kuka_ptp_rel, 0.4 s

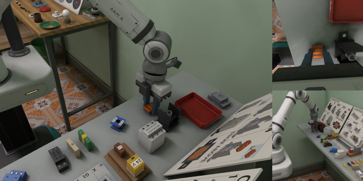R joints -40 43 86 1 50 -53, 525 397 18, 0 1 -100, 100 5 0, 29. Torso joints 463. Camera 880 29 502, -59 50 -63, 62 79 4

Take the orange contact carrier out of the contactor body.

PTP_REL {A1 0.01, A2 0.35, A3 -0.12, A4 0.05, A5 -0.25, A6 -0.06}
GRIP(43.4)
